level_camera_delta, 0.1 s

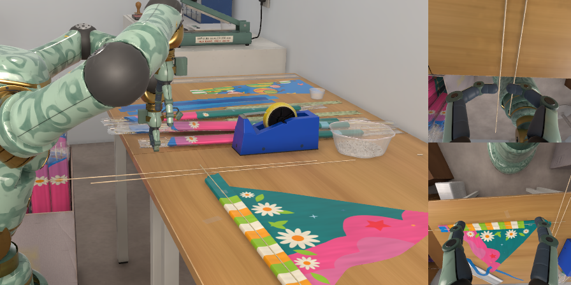R -81 316 1084, 0 100 0, -29 0 96, 83, tips 0 -49 96, 0 49 97. L -126 495 1389, -1 100 0, 27 0 -96, 8, tips 0 13 83, 0 -7 81. Camera 1271, 1 32 95, 100 -3 0

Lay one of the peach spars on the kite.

R500500500 L500508500500500500503t500500501i500496503
